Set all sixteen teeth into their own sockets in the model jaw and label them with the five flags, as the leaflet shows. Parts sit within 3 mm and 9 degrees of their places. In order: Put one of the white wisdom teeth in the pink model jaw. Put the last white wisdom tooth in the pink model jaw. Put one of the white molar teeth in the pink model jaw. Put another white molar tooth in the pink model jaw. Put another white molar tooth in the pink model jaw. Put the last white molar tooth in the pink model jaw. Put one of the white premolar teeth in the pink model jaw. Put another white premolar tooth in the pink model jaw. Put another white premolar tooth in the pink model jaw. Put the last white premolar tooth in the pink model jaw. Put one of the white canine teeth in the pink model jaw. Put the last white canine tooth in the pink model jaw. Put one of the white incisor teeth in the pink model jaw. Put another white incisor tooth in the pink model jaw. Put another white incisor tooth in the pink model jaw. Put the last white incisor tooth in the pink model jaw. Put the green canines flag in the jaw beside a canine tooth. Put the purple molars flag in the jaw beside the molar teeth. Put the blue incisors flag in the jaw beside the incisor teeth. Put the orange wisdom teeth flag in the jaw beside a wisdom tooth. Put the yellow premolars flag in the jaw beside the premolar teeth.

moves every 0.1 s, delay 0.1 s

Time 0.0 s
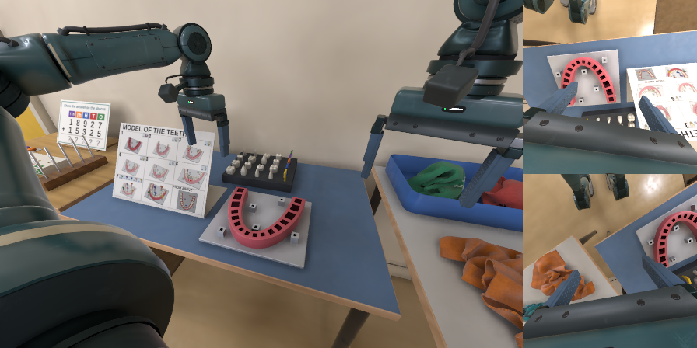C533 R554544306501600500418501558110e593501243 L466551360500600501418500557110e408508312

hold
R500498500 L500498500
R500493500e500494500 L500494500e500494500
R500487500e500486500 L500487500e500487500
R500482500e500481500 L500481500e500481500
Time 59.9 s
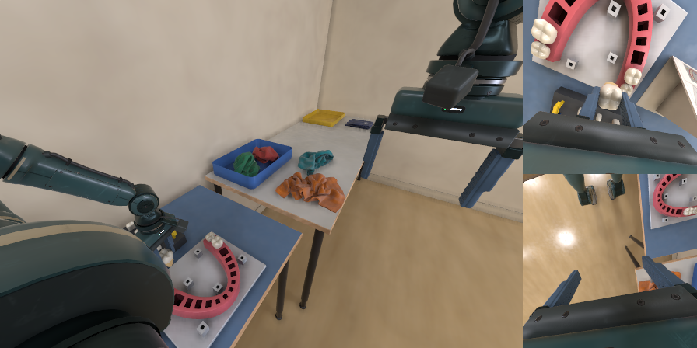C533 R554544306501600500418501558110e593502243 L430629335500600500465500406035e393519300

L518502462500495500500
L513504473
L506506486
L502506495
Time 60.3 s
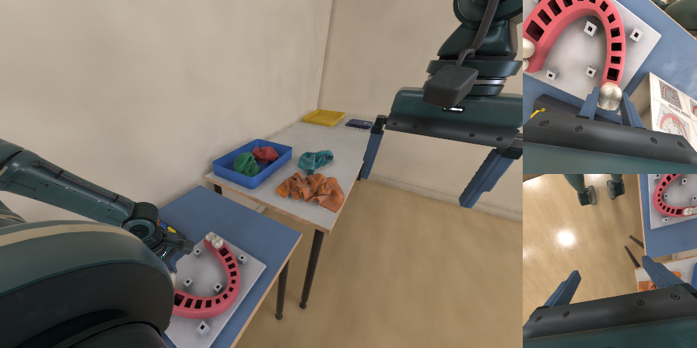C533 R554544306501600500418501558110e593502243 L436630321500600500470500405035e394517300

L501504499
L500502500
hold
L500500500
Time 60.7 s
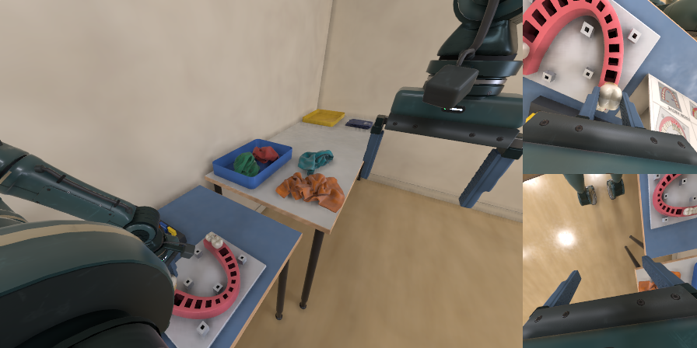C533 R554544306501600500418501558110e593502243 L437632320500600500470500405035e393518301

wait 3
L504504499
L507509498
L506516498
L502521499
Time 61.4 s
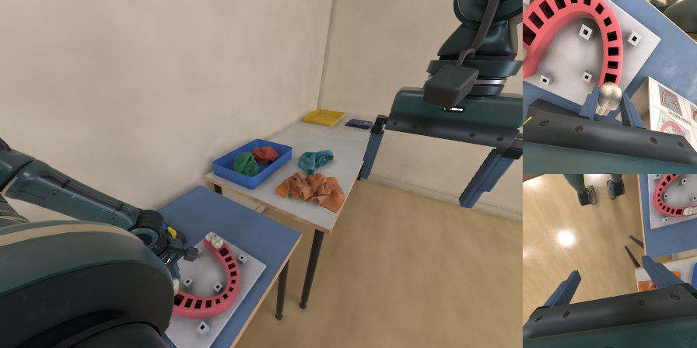C533 R554544306501600500418501558110e593502243 L439635320500600500470500405035e393521302

L500521500
L500519500
L500517500
L500516500
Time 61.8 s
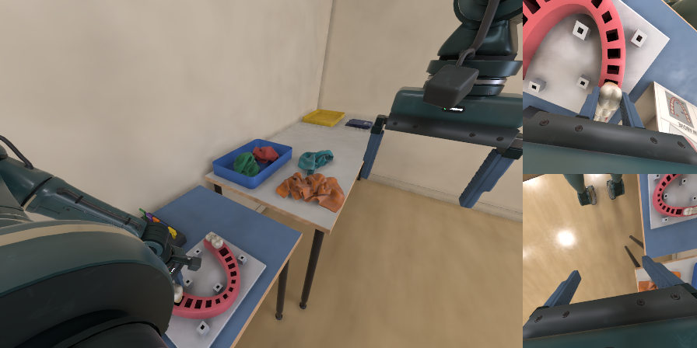C533 R554544306501600500418501558110e593502243 L439644320500600500470500405035e393530306

L500515500
L500513499
L500508499
hold
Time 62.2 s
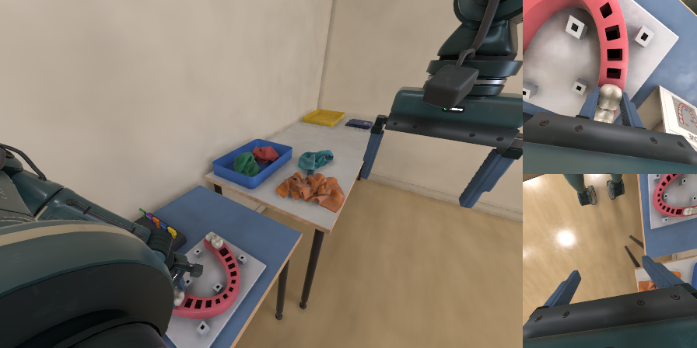C533 R554544306501600500418501558110e593502243 L439650319500600500470500405036e393536308

hold
L500501501500500500510
hold
L500500500
hold
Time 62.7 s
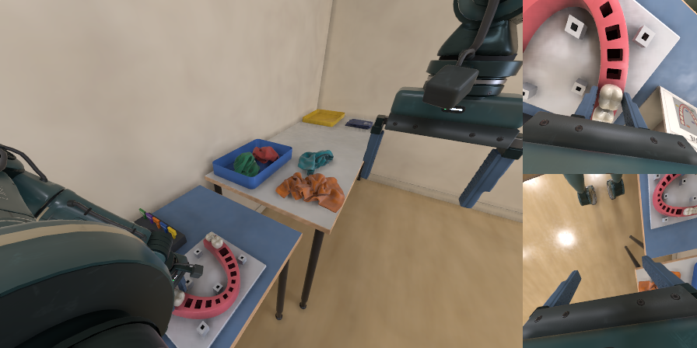C533 R554544306501600500418501558110e593502243 L439650320500600500470500405046e393537308

L500495500
L500488500
L500481501
L500477502
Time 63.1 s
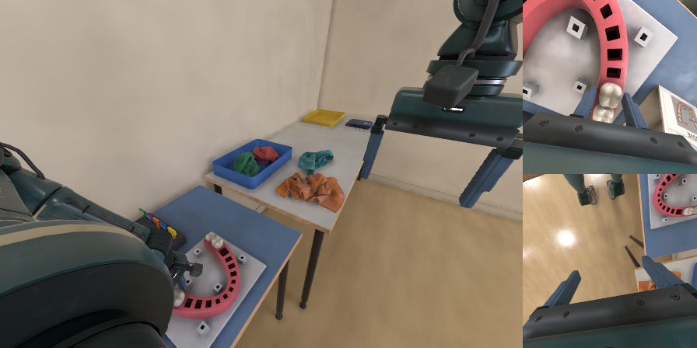C533 R554544306501600500418501558110e593502243 L439648319500600500470500405045e393535307

L499478510499501499500
L498484522499502497500
L496491532499503496500
L495496539498503495500
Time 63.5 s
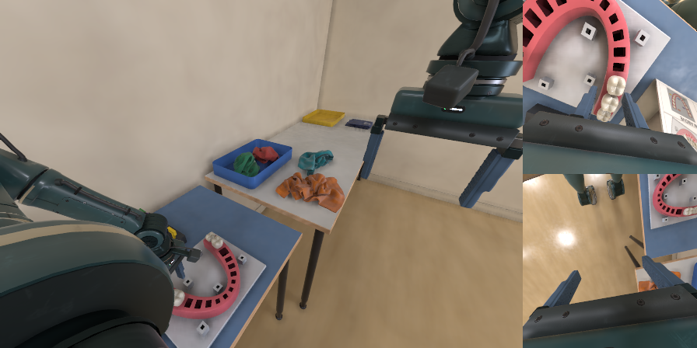C533 R554544306501600500418501558110e593502243 L438639324502600499468500405045e393527305

L494499538498503495500
L493500532499503496500
L491500526499503497500
L488500520499502498500
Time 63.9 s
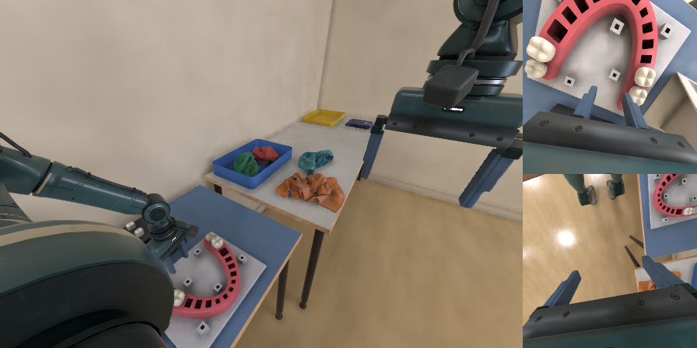C533 R554544306501600500418501558110e593502243 L436638340509600497464500407045e393529305

L485500516500502498500
L482500513500502497500
L478500509499502497500
L476500504499502498500
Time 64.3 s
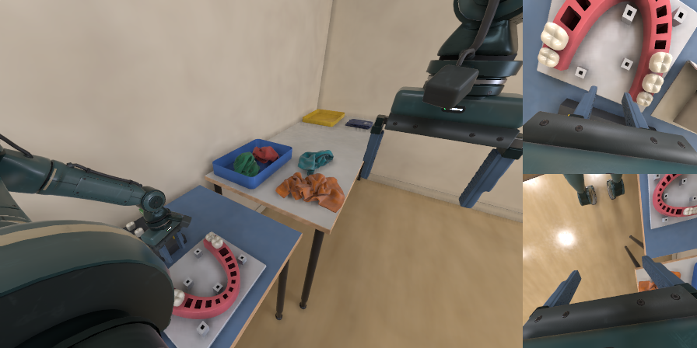C533 R554544306501600500418501558110e593502243 L429637348512599495461500408045e392531305

L474500500499502498500
L471500496499503497500
L467500491498503496500
L465499487498503496500
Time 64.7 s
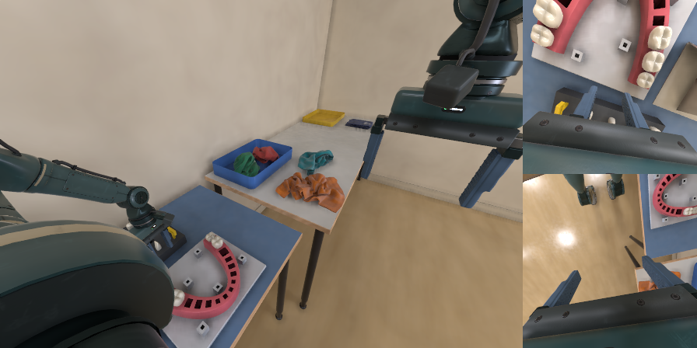C533 R554544306501600500418501558110e593502243 L418637348516598493458500409045e391529303

L464499483498503496500
L462500479498504496500
L460500476497505495500
L459499473497505495500
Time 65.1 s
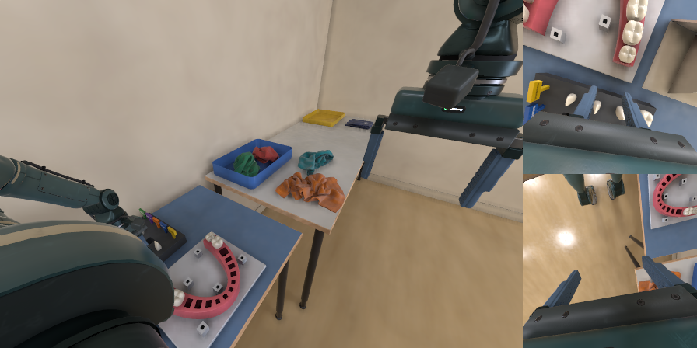C533 R554544306501600500418501558110e593502243 L402637341522597489454500411045e390526299

L461500472497504495500
L465500474498504496500e494504489
L473499480498503497500e494505489
L483499487e495504491
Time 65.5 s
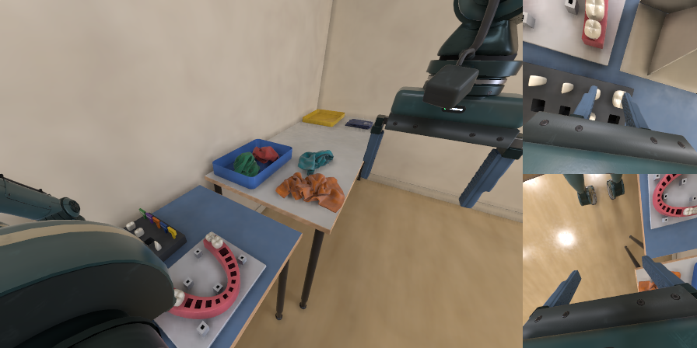C533 R554544306501600500418501558110e593502243 L385637329528595483448501415045e387527294

L492500493e497502495
L496501497e498502496
Le498502496
L499500499
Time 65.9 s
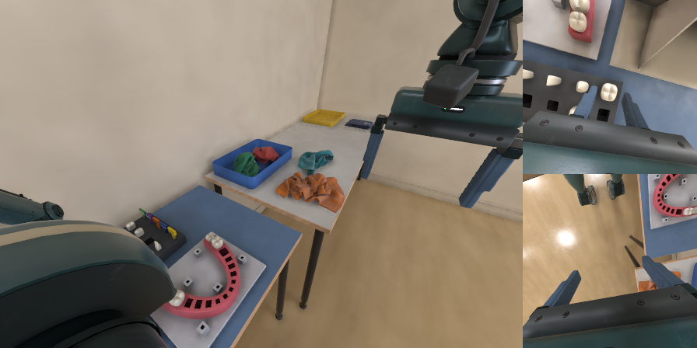C533 R554544306501600500418501558110e593502243 L380637325529594482447500415045e385528291

hold
hold
hold
hold
L500510500500501500507
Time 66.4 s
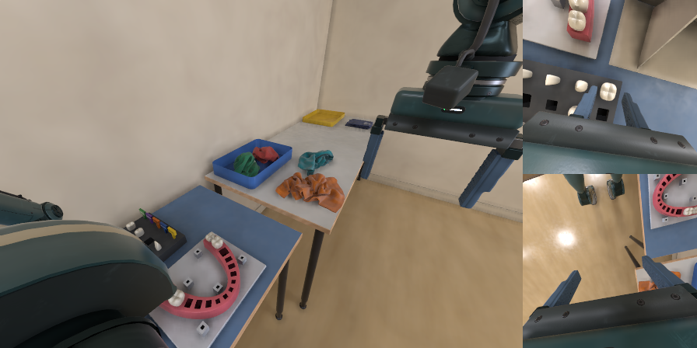C533 R554544306501600500418501558110e593502243 L379637325529594482447500415045e385529291

L500521499
L500526500
L499525500
L500521500
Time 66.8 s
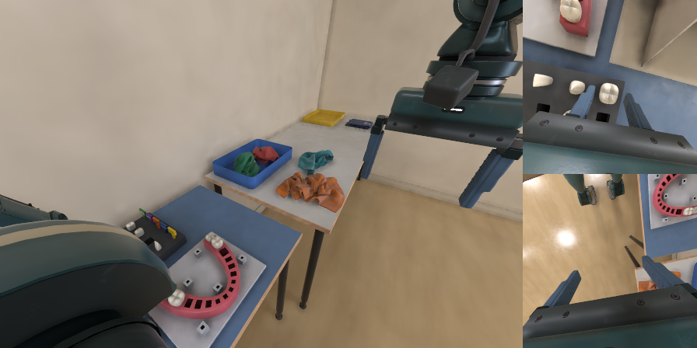C533 R554544306501600500418501558110e593502243 L379646325529594481446500416052e386534294

L500515500
L500508500
hold
hold
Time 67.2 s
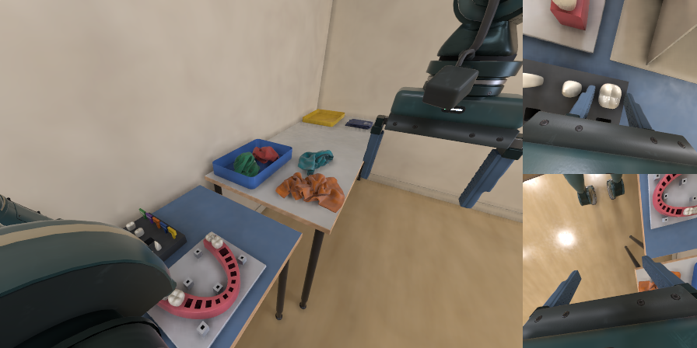C533 R554544306501600500418501558110e593502243 L379651325529594482446500416052e387538298

L500500500500500500480
hold
hold
hold
hold
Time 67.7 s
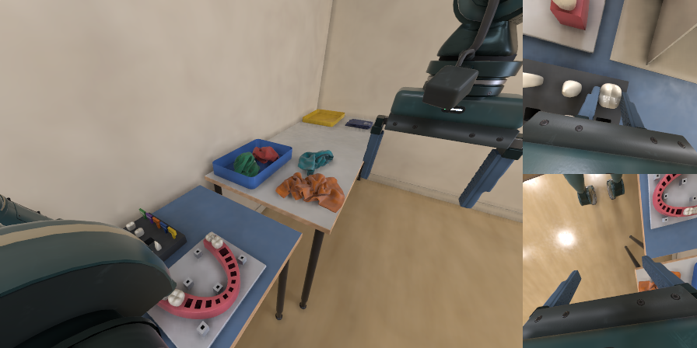C533 R554544306501600500418501558110e593502243 L379651324529594481446500416036e387539298

hold
L500498500
L500492500
L500484500
L500475500
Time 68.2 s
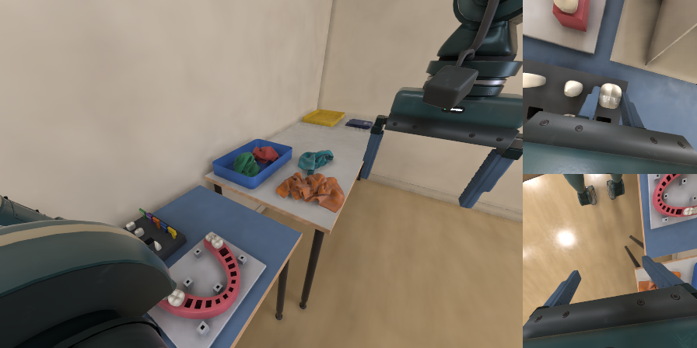C533 R554544306501600500418501558110e593502243 L379649325529594482446500416036e386537297

L501469500
L504468501500501500500
L508469503500503500500
L514474506500503500500
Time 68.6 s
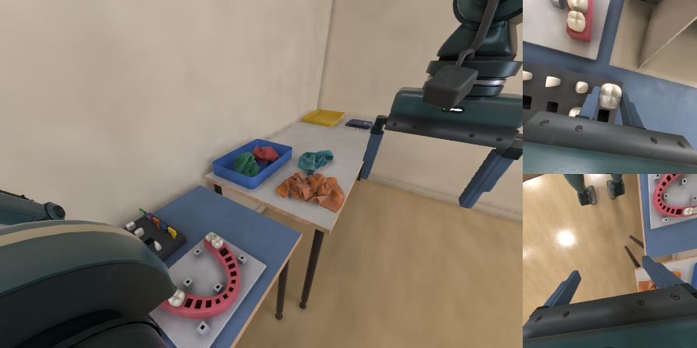C533 R554544306501600500418501558110e593502243 L380636325528594482445500416036e385529291

L520481510500503499500
L528488514499503499500
L534493517500504500500
L540497519500504500500
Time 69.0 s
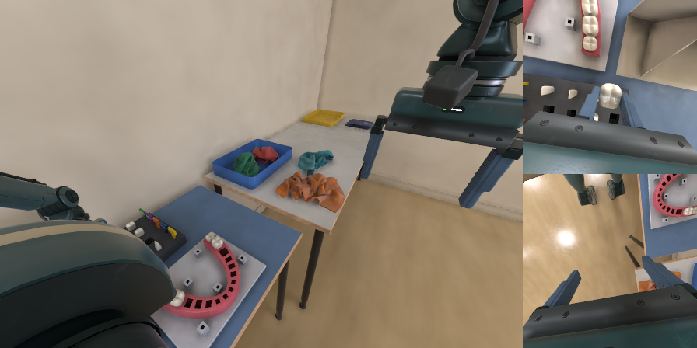C533 R554544306501600500418501558110e593502243 L391628330528594480441500419036e386523289

L544499521500504500500
L546500522500505500500
L546501522500505499500
L545500522500505499500
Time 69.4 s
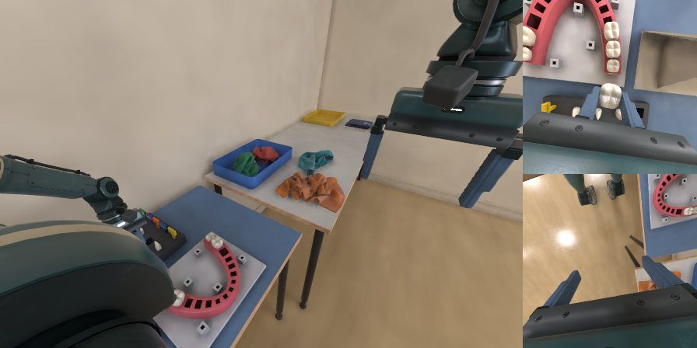C533 R554544306501600500418501558110e593502243 L410628339526594478436500424036e388526295

L545500522500505500500
L545500522501505500500
L546500523501505500500
L546500523500505500500
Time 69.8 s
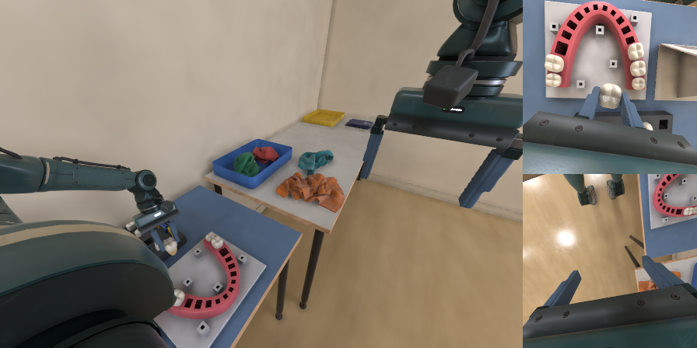C533 R554544306501600500418501558110e593502243 L430628349524594476430500429036e390535303

L545500522500505500500
L545500522501504500500
L544500521501504500500
L538502518500504500500
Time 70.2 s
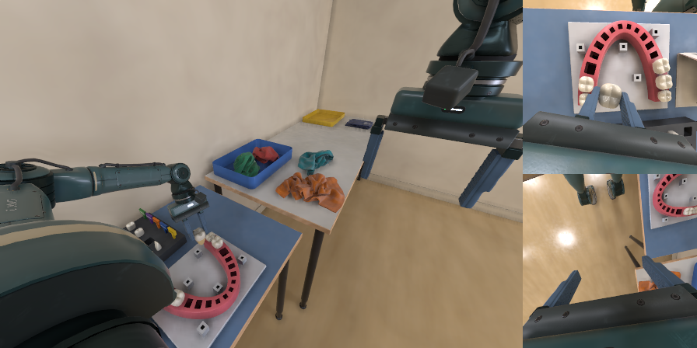C533 R554544306501600500418501558110e593502243 L450628359522594475425500434036e396550313

L531504515500503499500
L518506509
L507506504501501500500
L502504501
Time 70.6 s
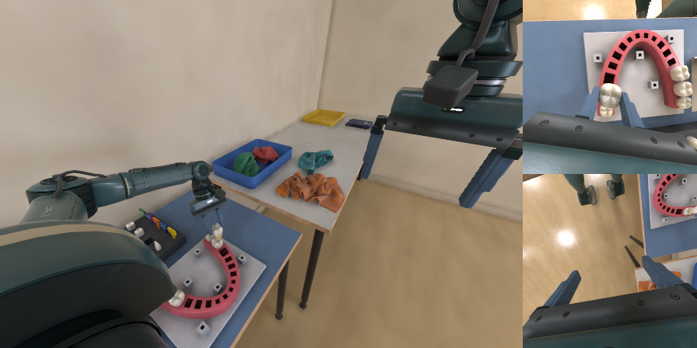C533 R554544306501600500418501558110e593502243 L461630364522594474423500436036e405561320

L501503500
hold
hold
hold
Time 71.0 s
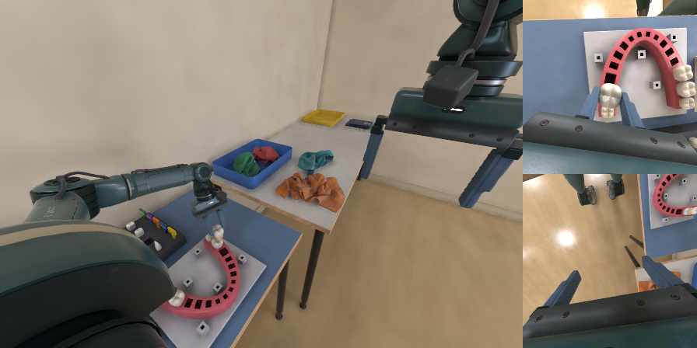C533 R554544306501600500418501558110e593502243 L461631364522594474423500437036e406562320

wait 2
L505501493
L510503487
L510505486
L508508489
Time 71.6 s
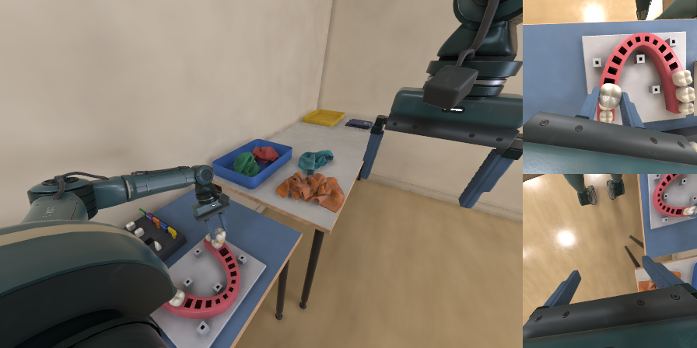C533 R554544306501600500418501558110e593502243 L464632361521594474422500437036e405561320

L505514493499500500500
L503518497
L501520499e504505502
L500519500
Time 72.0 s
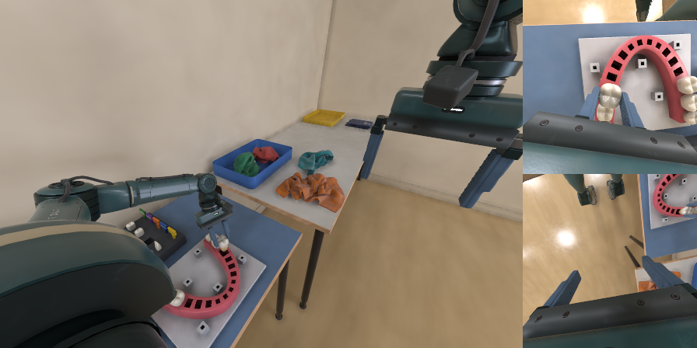C533 R554544306501600500418501558110e593502243 L466638358521594473422500437036e406564320

L500518501
L499517500
L500515500
L500513500
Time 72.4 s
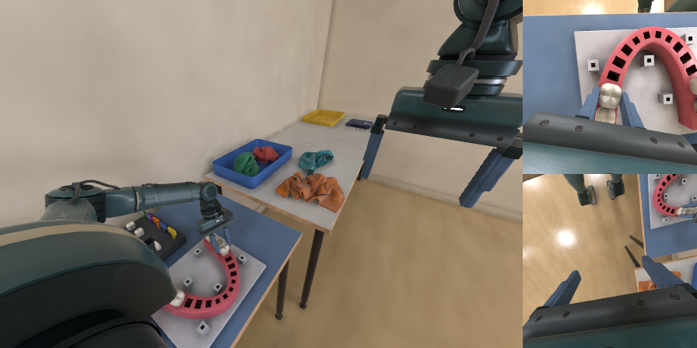C533 R554544306501600500418501558110e593502243 L466646358521594473422500437036e408566321

L500508499
L500503499
hold
hold
L500502500500500500510
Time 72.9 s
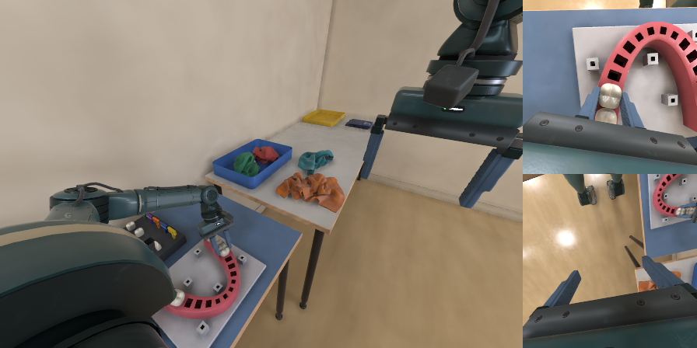C533 R554544306501600500418501558110e593502243 L466649359521594474422500437036e409568321

hold
hold
hold
L500494500
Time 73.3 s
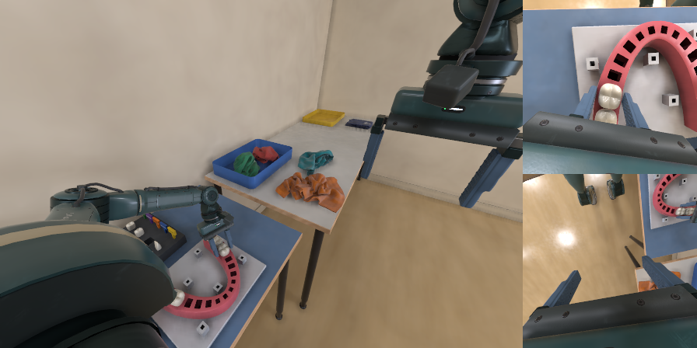C533 R554544306501600500418501558110e593502243 L466649358521594474422500437046e409568321

L500486500
L499480500
L497477500
L489480498500499500500
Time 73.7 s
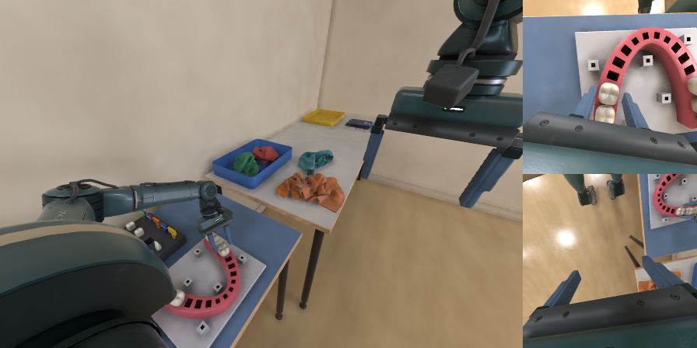C533 R554544306501600500418501558110e593502243 L465643358521594474423500437046e407566320

L476486497501497501500
L464492495502496502500
L453496493502495502500
L448499493501494502500
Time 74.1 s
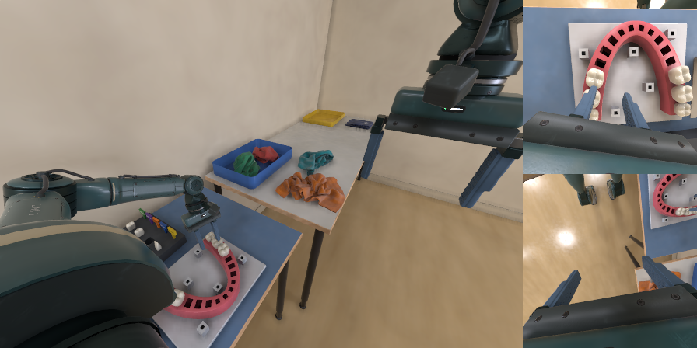C533 R554544306501600500418501558110e593502243 L453637357521595477426500433046e400557316

L446500493501494502500
L447501493502495502500
L447500493502495502500
L446500493502494502500
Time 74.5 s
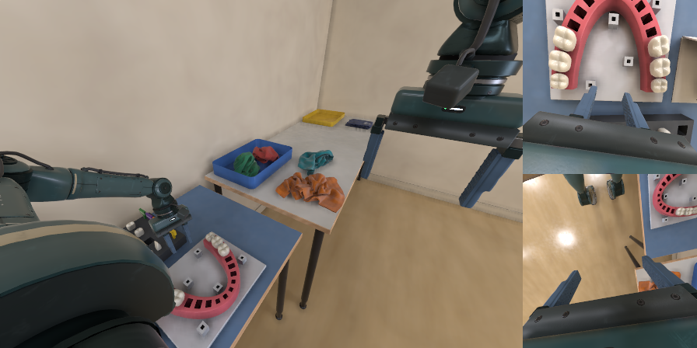C533 R554544306501600500418501558110e593502243 L430637353520596481431500427046e393543309

L446500493502494502500
L447501493502494502500e495485488
L447500493502494503500e495490489
L447500493502495503500
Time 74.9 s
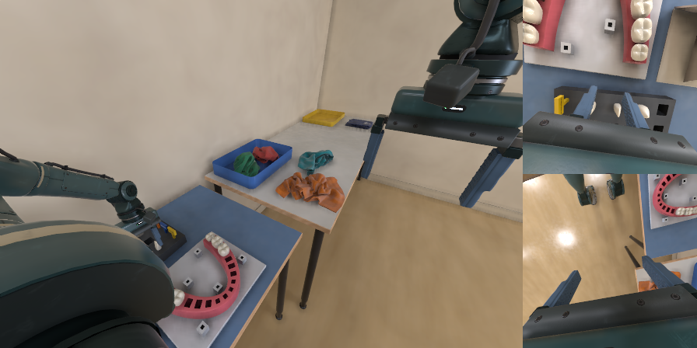C533 R554543306501600500418501558110e593501243 L406637350518597486439500421046e390534303

L447500492502495503500
L450501493501495503500
L454500494501495502500
L465500495501496501500
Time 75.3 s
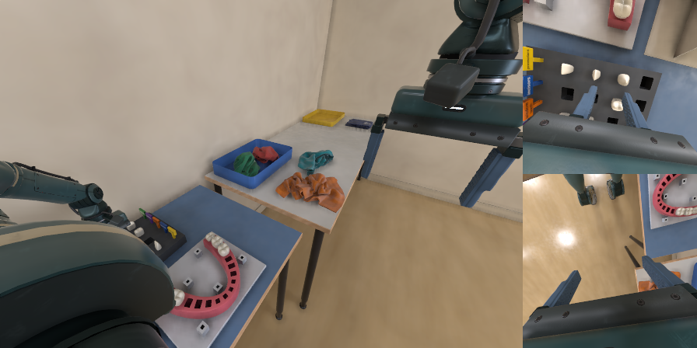C533 R554543306501600500418501558110e593501243 L383637347515598490445500417046e389531300

L478500497
L489500499500500501500
L495500500
L498501499
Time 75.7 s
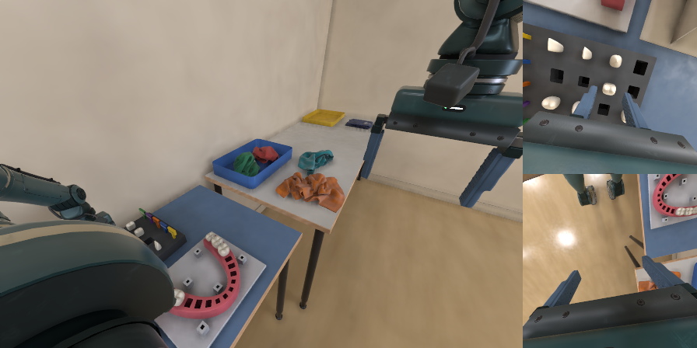C533 R554543306501600500418501558110e593501243 L375637346515598491447500415046e388533300

hold
L500500500
hold
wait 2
L500510501
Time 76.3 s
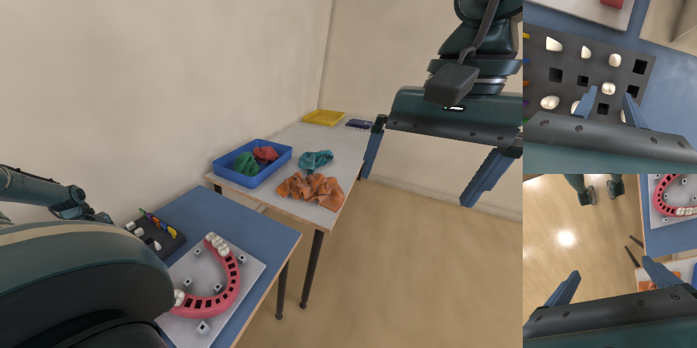C533 R554543306501600500418501558110e593501243 L374637346515599491447500415046e388533300

L499520501
L500525501
L500525501
L500521500
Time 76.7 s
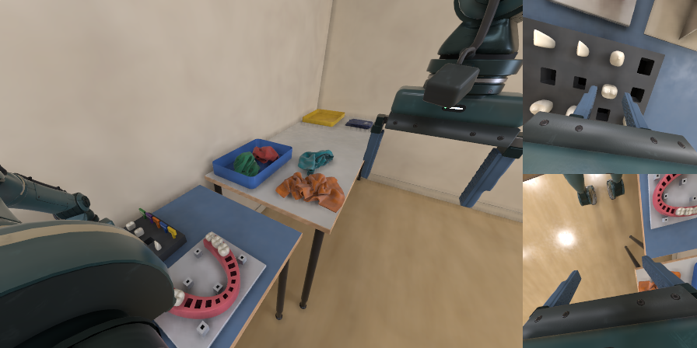C533 R554543306501600500418501558110e593501243 L374646346515598491447500415046e389538303

L500515500
L500508500
hold
hold
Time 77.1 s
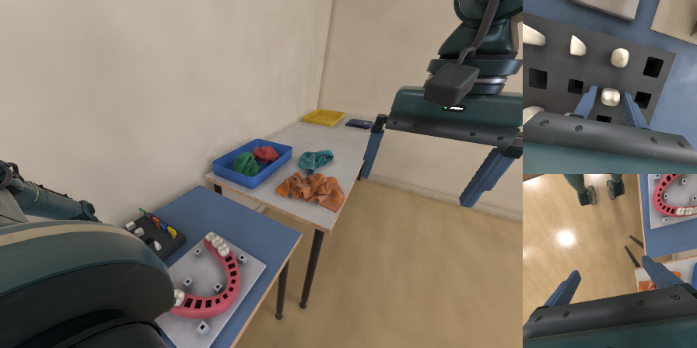C533 R554543306501600500418501558110e593501243 L374651346515598491447500415046e391543306

L499499500500500500479
hold
L500500500
hold
hold
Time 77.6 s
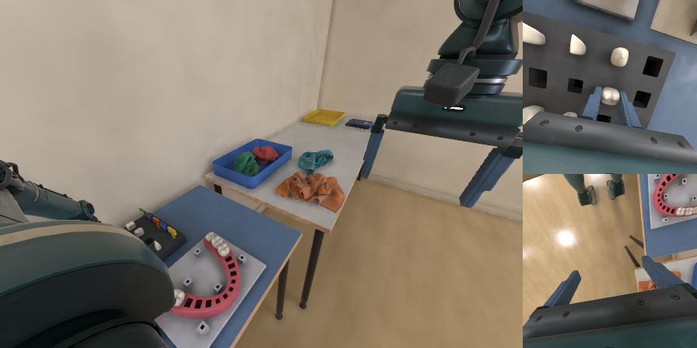C533 R554543306501600500418501558110e593501243 L374651346515598491447500415029e391543306

hold
L500499500
L500491500
L500482500
L501473500
L501467500
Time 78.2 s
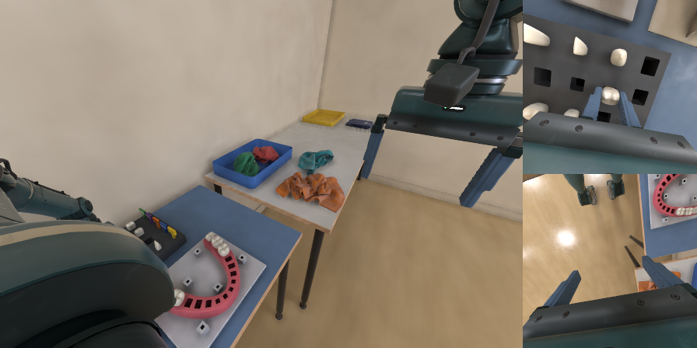C533 R554543306501600500418501558110e593501243 L374647346515598491447500415029e390540304

L505466500500498500500
L512470500500496500500
L520476500499496499500
L527483501499496499500
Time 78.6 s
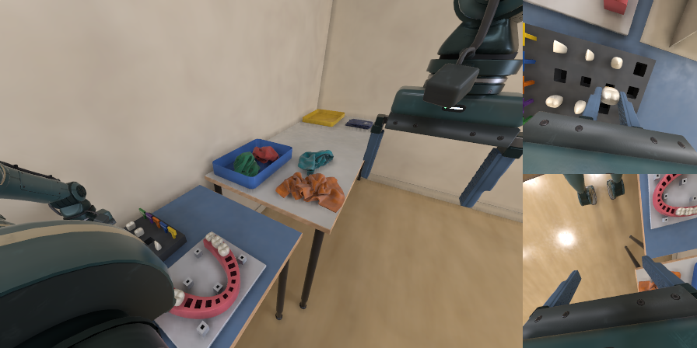C533 R554543306501600500418501558110e593501243 L377633346514599492449500414029e388529298

L536490502500495500500
L543495502500495500500
L549498502500494500500
L553500502500494500500
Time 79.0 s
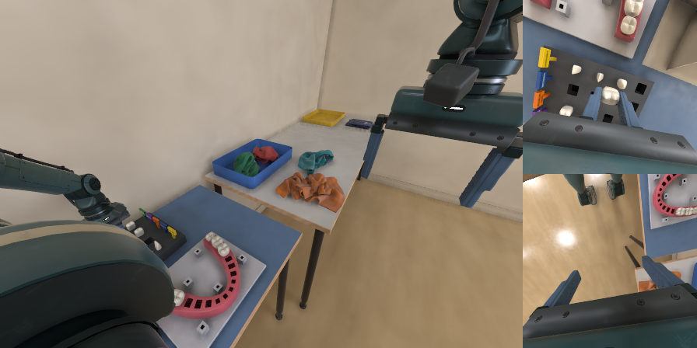C533 R554543306501600500418501558110e593501243 L392628347515599492455500411029e389523296

L554500500500494499500
L553500498500493499500
L549500496500493500500
L544500492500494500500
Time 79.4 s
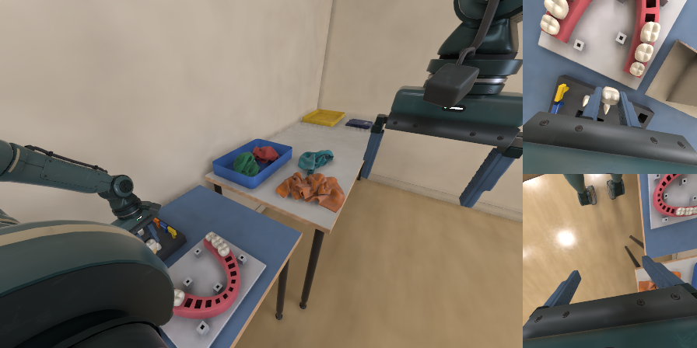C533 R554543306501600500418501558110e593501243 L415628347516598494464500407029e391521299

L538500487500495499500
L533499483500496499500
L528499479500496500500
L523500474500495500500
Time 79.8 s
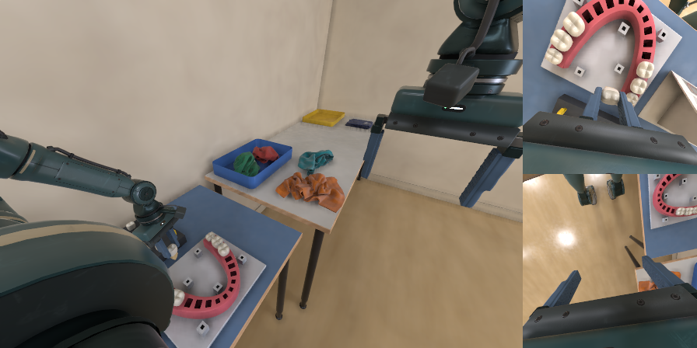C533 R554543306501600500418501558110e593501243 L433628342517598495471500404029e393520302

L519500467500495500500
L517500461499495500500
L514502461499495500500
L512504466500495500500
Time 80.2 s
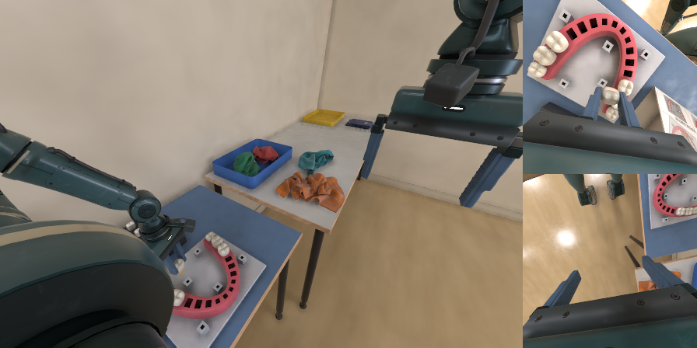C533 R554543306501600500418501558110e593501243 L442628328517599496478500402029e396515302

L508505478
L504506490
L501505496
L500503499
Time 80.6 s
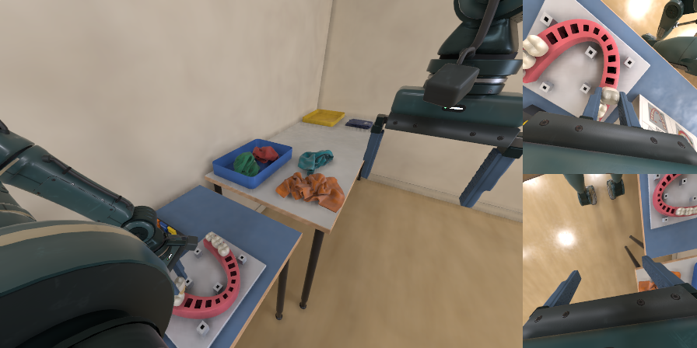C533 R554543306501600500418501558110e593501243 L446630318517598497482500402029e397514303

hold
hold
L500500500
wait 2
L504504499
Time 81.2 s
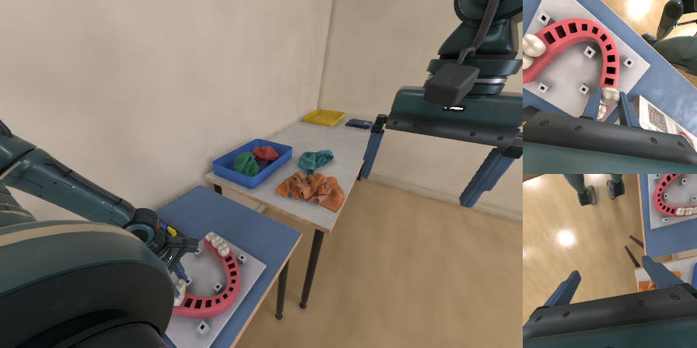C533 R554543306501600500418501558110e593501243 L446631317517598497482500402029e397515304

L507510499
L505517500
L502521500
L501521500
